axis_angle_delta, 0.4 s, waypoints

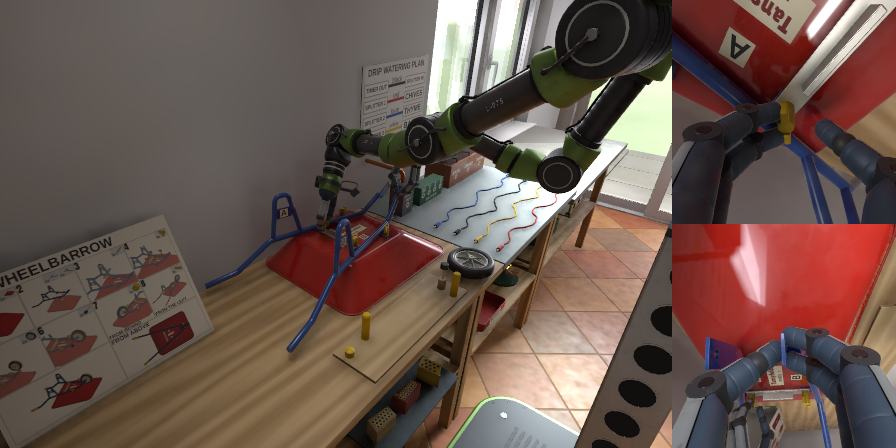R 606 -87 174, 0 38 -93, -100 0 0, 0, tips 0 -7 144, 12 7 145, -12 6 145. L 699 160 135, 15 8 -99, -47 88 -1, 25, tips 0 34 144, 12 -10 146, -12 -6 145. Base. Camera -59 967 730, 58 -66 -48, -75 -66 1

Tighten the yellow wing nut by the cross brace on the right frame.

right position: 0.1 0.0 -0.1; rotation: -0.76 -0.60 -0.25 0.1; gripper: 0.0; thumb: 0.0 2.5 -1.4; index: 0.0 -2.5 -1.5; middle: 0.0 -2.6 -1.6
left position: 0.0 0.2 0.0; rotation: 0.63 0.68 0.38 0.2; gripper: 0.0; thumb: 0.0 -3.0 -1.0; index: 0.0 3.2 -1.5; middle: 0.0 2.9 -1.4
base: 0.0 0.0 0.0
